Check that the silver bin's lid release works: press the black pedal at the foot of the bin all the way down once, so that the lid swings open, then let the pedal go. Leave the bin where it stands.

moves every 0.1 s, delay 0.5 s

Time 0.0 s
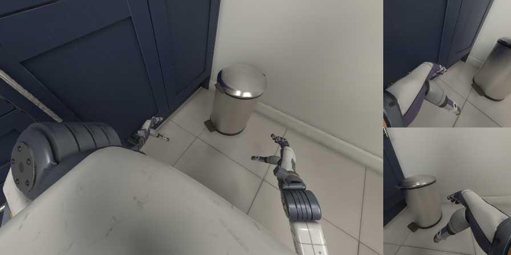C556 R570629312466564568571470564096t515488623i521606624m504606625r487607622l472604602e576628183 L465651346570564532534510406096t515512623i521394624m504394625r487393622l472396602e406608234

hold
Lt507496501i500497499m500499500
Lt537474501i501491496m500491499r500496499
Lt558443487i503475486m500478495r499487495l497496497
Lt551418467i505470479m500461483r497472485l494491493
Lt511411453i505470475m500464479r496469480l490484486
Lt486437463i503484485r496478484l491484485
Li501495495m501491491r498491492l494492492
Lt487490495i499501501m500499499l497497497
Lt495506506i493525519m500526518r500511508l499501500
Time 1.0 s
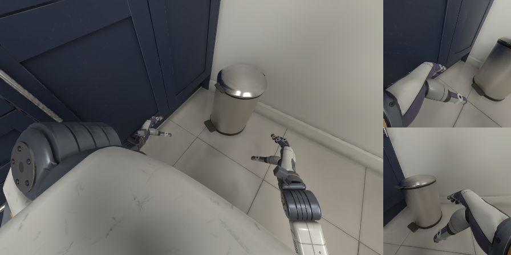C556 R570629312466564568571470564096t515488623i521606624m504606625r487607622l472604602e576628183 L465651346570564532534510406090t551489624i522385620m504384624r487388620l471395602e406608234

Lt492521512i491557526m499573519r502551520l502523512
Lt483535511i493579519m501600485r505591498l510563506
Lt471544501i497562506m502578455r506586460l515575477
Lt472537493m502536456r506550449l512552456
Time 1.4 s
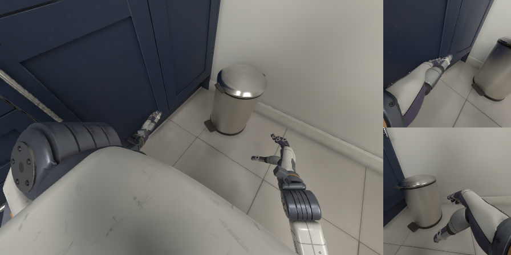C556 R570629312466564568571470564096t515488623i521606624m504606625r487607622l472604602e576628183 L465651346570564532534510406032t564401577i526359601m504348604r483358601l462381590e406608234

Lm501508480
Lt490511496i500503499m501502493
Lt497503499i500503499m500501496r500500495l501500495
L506502504501501502500t498502499i500505499
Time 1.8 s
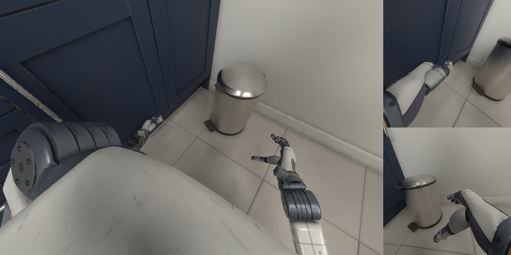C556 R570629312466564568571470564096t515488623i521606624m504606625r487607622l472604602e576628183 L465651346570564532534510406000t551417588i517415629m504420622r484411620l465409605e406608234

L514504509503504505500
L524508515505507509500
L532510520506509512500
L536513523506509514500
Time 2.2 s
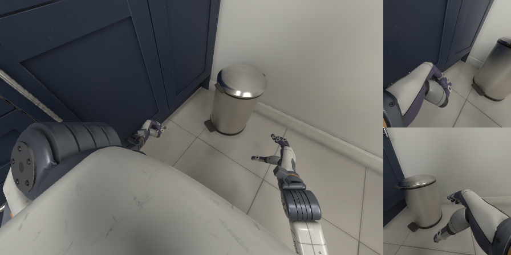C556 R570629312466564568571470564096t515488623i521606624m504606625r487607622l472604602e576628183 L465651346570564532534510406000t523454581i517447626m506457578r490460570l477461561e406608234

L537513523507510514500
L537514523507510514500
L537515523507510514500
L537515523507510514500
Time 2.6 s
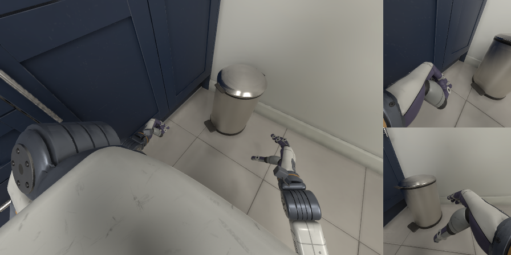C556 R570629312466564568571470564096t515488623i521606624m504606625r487607622l472604602e576628183 L469653349567567531528516405000t522456580i517453624m506457575r490460567l478461559e408612238

L537516522507510515500
L537516522507510515500
L536517522507510514500
L536518522507510514500
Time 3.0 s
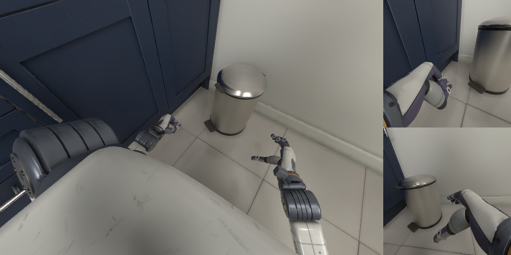C556 R570629312466564568571470564096t515488623i521606624m504606625r487607622l472604602e576628183 L484658359558576529511528405000t521456580i517453624m506457575r490460566l478461559e416621251

L535519521507510514500
L536520521507510514500
L535521521507510514500e525502535
L533521519507510513500
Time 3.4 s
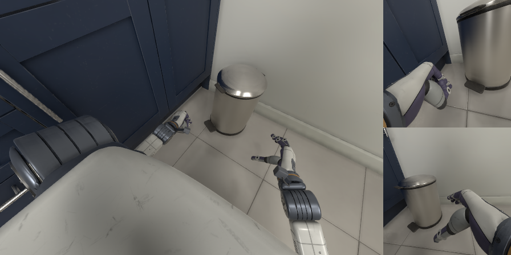C556 R570629312466564568571470564096t515488623i521606624m504606625r487607622l472604602e576628183 L498665368545584530491537408000t521456580i517453624m506457575r490460566l478461559e425628265

L527520516506509512500
L521518512504506508500
L515516509
L509511505
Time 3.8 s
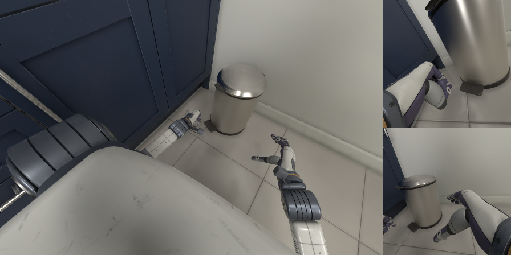C556 R570629312466564568571470564096t515488623i521606624m504606625r487607622l472604602e576628183 L512673377533589532471542414000t521456580i517453624m506457575r490460566l478461559e435631278

L504505502
hold
hold
L501502500
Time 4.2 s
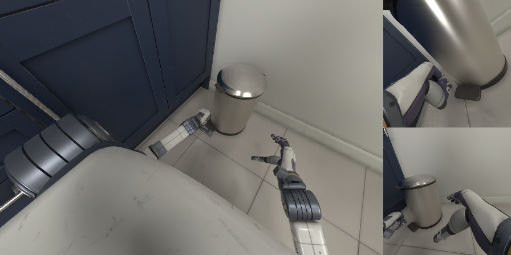C556 R570629312466564568571470564096t515488623i521606624m504606625r487607622l472604602e576628183 L523681384522591536454543422000t521456580i517453624m506457575r490460566l478461559e444631290

L504512499
L508522499
L507528498
L505526499
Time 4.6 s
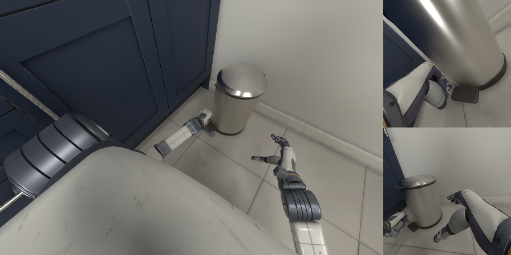C556 R570629312466564568571470564096t515488623i521606624m504606625r487607622l472604602e576628183 L525684385522591536454542422000t521456580i517453624m506457575r490460566l478461559e448631291

L502520499
L500516499
L499513499
L498517498
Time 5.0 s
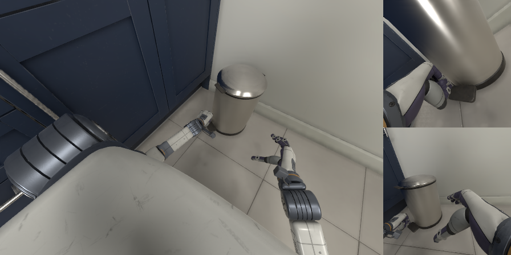C556 R570629312466564568571470564096t515488623i521606624m504606625r487607622l472604602e576628183 L526688385522591536454543422000t521456580i517453624m506457575r490460566l478461559e452631290

L498522497
L498525497
L498527497
L498527497
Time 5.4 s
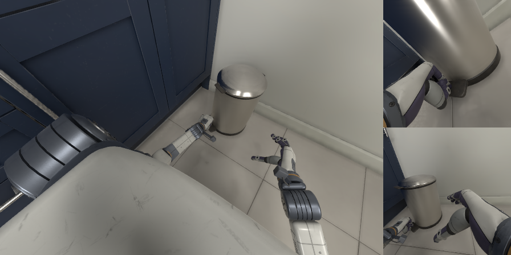C556 R570629312466564568571470564096t515488623i521606624m504606625r487607622l472604602e576628183 L528696385522590537454543422000t521456580i517454624m506457575r490460566l478461559e459632289

L498525496
L498522496i499496501
L498517497i499496501
hold
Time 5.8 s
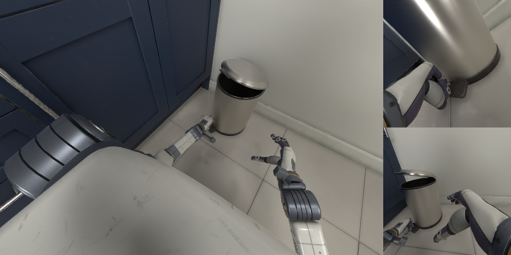C556 R570629312466564569571470564096t515488623i521606624m504606625r487607622l472604602e576628183 L528699386523590538454545423000t521456580i518455624m506457575r490460566l478461559e462632289

Li500497501
hold
hold
L498508497
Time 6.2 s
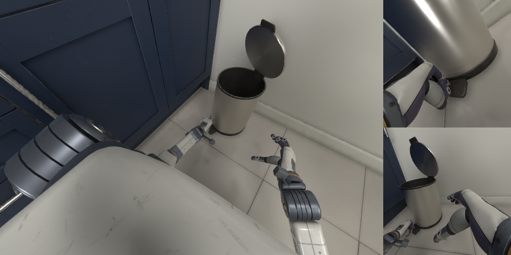C556 R570629312466564568571470564096t515488623i521606624m504606625r487607622l472604602e576628183 L528703385523589538454545423000t521456580i517454624m506457575r490460566l478461559e466632289

L498501497i499496501
L498492498i499496501
L499483499
L500476500i499496501
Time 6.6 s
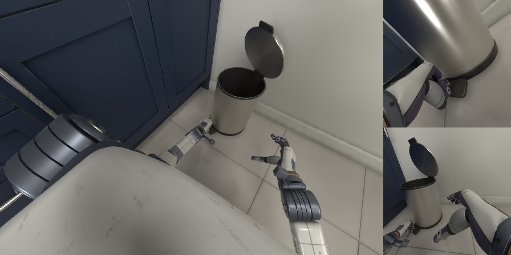C556 R570629312466564569571470564096t515488623i521606624m504606625r487607622l472604602e576628183 L528703386524589538454545423000t521456580i518454624m506457575r490460566l478461559e466632289

L499475500
L498472498i499497501
L495470495501500500500
L491466489501500499500i500499500
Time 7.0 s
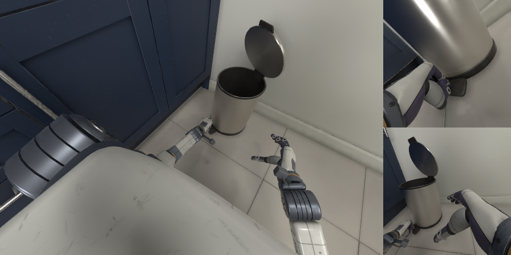C556 R570629312466564568571470564096t515488623i521606624m504606625r487607622l472604602e576628183 L527702384522590537454543422000t521456580i517453624m506457575r490460566l478461559e463632288

L485465484501500499500i500501500
L479467478502500499500e461497484
L477471475502500499500e462496480
L476476475e466495478
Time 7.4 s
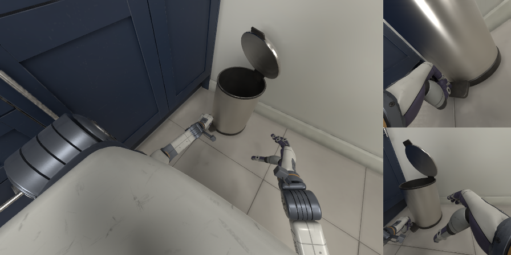C556 R570629312466564568571470564096t515488623i521606624m504606625r487607622l472604602e576628183 L527692384522591537454543422000t521456580i517452625m506457575r490460566l478461559e455632288

L478480477501500499500
L482486481
L487491486501500499500
L493495493
